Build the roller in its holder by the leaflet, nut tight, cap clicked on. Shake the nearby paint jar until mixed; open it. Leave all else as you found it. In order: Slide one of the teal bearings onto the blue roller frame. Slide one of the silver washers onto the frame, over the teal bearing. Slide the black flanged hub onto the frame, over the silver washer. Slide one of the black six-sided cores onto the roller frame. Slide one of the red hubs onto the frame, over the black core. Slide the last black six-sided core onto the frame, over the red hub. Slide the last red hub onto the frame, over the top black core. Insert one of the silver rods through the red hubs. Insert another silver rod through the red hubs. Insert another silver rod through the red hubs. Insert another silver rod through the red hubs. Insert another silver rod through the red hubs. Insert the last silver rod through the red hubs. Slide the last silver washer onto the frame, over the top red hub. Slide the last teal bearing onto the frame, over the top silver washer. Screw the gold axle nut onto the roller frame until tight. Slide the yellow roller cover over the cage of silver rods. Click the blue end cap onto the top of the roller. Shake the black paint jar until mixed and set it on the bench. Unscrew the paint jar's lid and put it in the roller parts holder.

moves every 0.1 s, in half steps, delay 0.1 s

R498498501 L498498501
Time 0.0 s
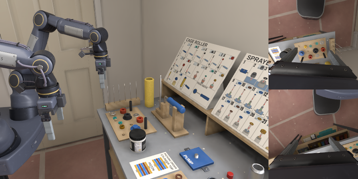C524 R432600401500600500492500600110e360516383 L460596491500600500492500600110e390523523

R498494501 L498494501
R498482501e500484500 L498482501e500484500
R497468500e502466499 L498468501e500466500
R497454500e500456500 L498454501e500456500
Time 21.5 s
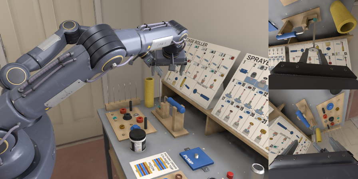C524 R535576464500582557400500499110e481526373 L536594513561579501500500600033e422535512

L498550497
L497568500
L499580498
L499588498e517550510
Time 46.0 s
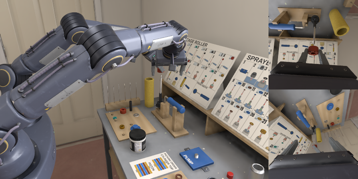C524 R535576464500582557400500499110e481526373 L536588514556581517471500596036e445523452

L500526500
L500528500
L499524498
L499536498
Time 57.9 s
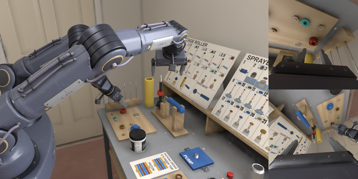C524 R535576464500582557400500499110e481526373 L482641518548581535442499581049e451534447

hold
L499528498497500500500
L498556497
L498550497e520554498
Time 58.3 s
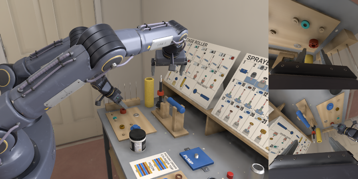C524 R535575464500582557400500499110e481526373 L482645518548581534442500581049e452536448

L499526498e511532495
L497508500e504514499
Le503506500
hold
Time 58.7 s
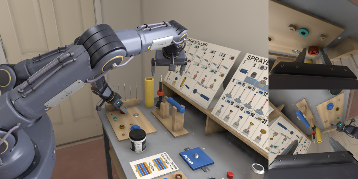C524 R535576464500582557400500499110e481526373 L482651518548581534442500581049e454543447

L500498500500500500481
hold
hold
hold
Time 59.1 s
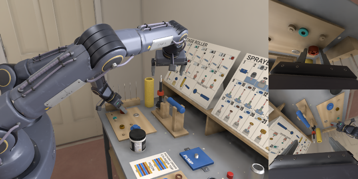C524 R535576464500582557400500499110e481526373 L482651518548581534442500581037e455543447

hold
hold
L499492498
L505460497500500500490
L515426494500498500500
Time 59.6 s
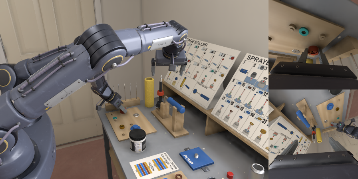C524 R535576464500582557400500499110e481526373 L482649518548581534442500581036e454543447

L535414490500496500500e457408508
L548422486500494500500e452416519
L555424484500494500500e444414546
L555426484498494501500
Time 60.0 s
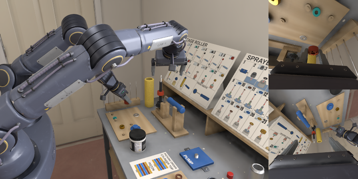C524 R535576464500582557400500499110e481526373 L491632515547581535439500579036e446525449

L552430488500494500500
L549432493e433458610
L545434491500496497500e451480576
L549430483499494498500
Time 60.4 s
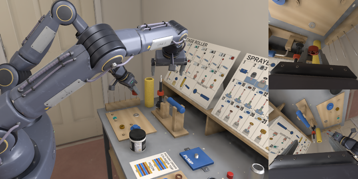C524 R535576464500582557400500499110e481526373 L502617513545581537436500577036e430509471

L556424483500494500500
L558422481500494500500
L558424481500494500500
L556424483500494500500
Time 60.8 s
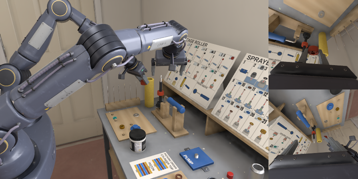C524 R535576464500582557400500499110e481526373 L514601510544581539433501574036e425508478

L557426487500494500500
L558434496500494500500
L560454512
L558480535
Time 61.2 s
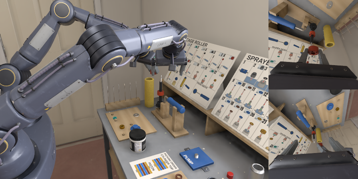C524 R535576464500582557400500499110e481526373 L527586508541581541430501571036e428510478

L550502543
L526512526
L507508507
hold
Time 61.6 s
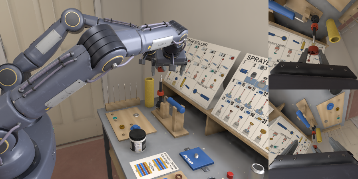C524 R535576464500582557400500499110e481526373 L536587515541582541430500571036e436519480

hold
L497500500
hold
hold
